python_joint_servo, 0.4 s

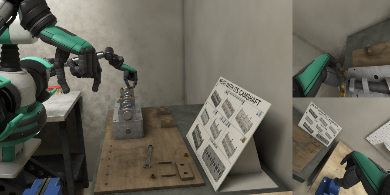R joints 110 88 -45 121 -81 107 -147, 347 -346 1215, 0 0 -100, 100 1 0, 30, tips 15 16 125, 15 78 126, 6 44 74, -10 40 66, -22 39 59. L joints 98 101 -79 105 71 -66 35, 456 562 1012, 5 1 -100, -88 -48 -5, 6, tips 16 -32 125, 16 -61 125, 7 -45 63, -10 -42 56, -22 -41 51. Torso joints 222. Base. Camera 461 -944 1341, 5 97 -26, 100 -6 -5
right.servo_j([1.915, 1.527, -0.791, 2.104, -1.414, 1.861, -2.558])
right.gripper.move(0.030)
right.move_thumb(0.015, 0.016, 0.125)
right.move_index(0.015, 0.078, 0.126)
right.move_middle(0.006, 0.044, 0.074)
right.move_ring(-0.010, 0.040, 0.066)
right.move_little(-0.022, 0.039, 0.059)
left.servo_j([1.705, 1.771, -1.379, 1.829, 1.245, -1.149, 0.613])
left.gripper.move(0.006)
left.move_thumb(0.016, -0.032, 0.125)
left.move_index(0.016, -0.061, 0.125)
left.move_middle(0.007, -0.045, 0.063)
left.move_ring(-0.010, -0.042, 0.056)
left.move_little(-0.022, -0.041, 0.051)
torso.move(0.222)
base.move(0.000, 0.000, 0.000)

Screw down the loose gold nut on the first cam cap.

right.move_little(-0.021, 0.039, 0.060)
left.servo_j([1.638, 1.493, -1.306, 1.759, 0.891, -1.778, 1.537])
left.gripper.move(0.007)
left.move_index(0.016, -0.062, 0.125)
left.move_middle(0.007, -0.044, 0.070)
left.move_ring(-0.010, -0.041, 0.061)
left.move_little(-0.022, -0.040, 0.056)
